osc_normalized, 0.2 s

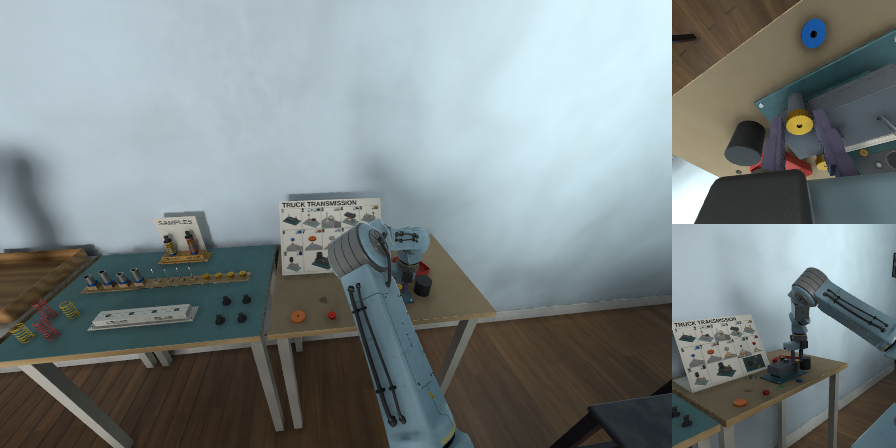R 610 -125 877, 0 0 -100, 28 96 0, 29. Camera 30 174 1487, 86 -10 -51, -11 -99 0

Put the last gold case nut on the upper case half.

[0.041, -0.001, 0.001, -0.004, 0.000, 0.664, 0.09]
